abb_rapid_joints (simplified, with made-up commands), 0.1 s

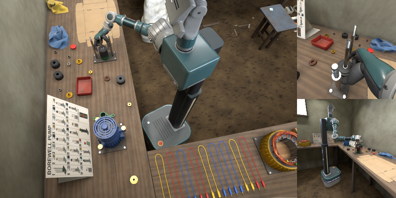R joints -26 33 57 81 83 -76 -28, 270 -553 901, 15 48 -86, 96 -29 0, 43, tips 15 7 124, 15 86 125, 6 44 74, -10 40 64, -21 39 57. Torso joints 813. Base. Camera 466 403 2036, -23 -37 -90, -87 48 3
MoveAbsJ [-26.1,33.2,57.3,80.9,83.1,-76.5,-28.2], v10, fine, tool0;
g_MoveTo 43.0;
Set_thumb [14.8,6.7,124.1];
Set_index [15.1,85.6,125.4];
Set_middle [6.3,43.7,73.9];
Set_ring [-9.8,40.5,64.4];
Set_little [-21.2,38.8,57.5];
Set_torso [813.2];
Set_base [0.0,0.0,0.0];

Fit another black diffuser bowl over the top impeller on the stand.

MoveAbsJ [-26.2,33.6,57.5,80.9,83.3,-76.8,-28.1], v20, fine, tool0;
g_MoveTo 43.5;
Set_thumb [14.7,6.8,124.2];
Set_index [15.1,88.1,125.4];
Set_middle [6.3,43.7,74.2];
Set_ring [-9.8,40.5,65.8];
Set_little [-21.0,38.9,58.9];
Set_base [0.0,-0.1,0.0];
